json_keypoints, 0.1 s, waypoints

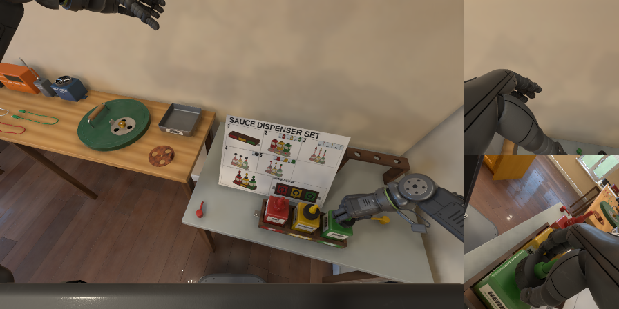R 315 -350 154, 0 0 -100, 0 100 0, 43, tips 13 11 105, 20 66 106, 6 66 106, -8 34 55, -18 33 50. L 561 143 611, 7 -81 -58, -99 -11 2, 81, tips 13 10 103, 18 -89 104, 3 -89 105, -11 -90 102, -24 -88 86. Base. Head 0 55. Camera 125 0 768, 57 0 -82, 0 -100 0
{"right": {"points": [315.0, -349.7, 274.1, 315.1, -381.3, 154.1, 314.9, -318.5, 154.0], "thumb": [12.8, 10.7, 104.9], "index": [20.4, 65.7, 105.5], "middle": [5.6, 66.3, 105.5], "ring": [-8.1, 33.9, 55.3], "little": [-17.6, 33.0, 49.7]}, "left": {"points": [552.0, 239.7, 681.0, 511.0, 137.3, 612.0, 610.9, 148.1, 609.8], "thumb": [12.6, 10.3, 103.3], "index": [17.7, -89.0, 104.3], "middle": [3.3, -89.5, 105.3], "ring": [-10.6, -90.1, 102.1], "little": [-23.6, -87.9, 85.7]}, "base": [0.0, 0.0, 0.000], "head": [0.001, 0.960]}

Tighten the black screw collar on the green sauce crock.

{"right": {"points": [315.2, -350.2, 274.2, 312.5, -373.8, 154.2, 317.6, -326.3, 154.3], "thumb": [12.9, 16.5, 104.8], "index": [20.0, 62.2, 105.3], "middle": [5.5, 63.9, 105.2], "ring": [-8.1, 33.9, 54.5], "little": [-17.6, 33.1, 49.0]}, "left": {"points": [552.3, 239.3, 680.9, 511.3, 136.9, 611.9, 611.3, 147.7, 609.8]}, "base": [0.0, 0.3, -0.001], "head": [-0.005, 0.960]}
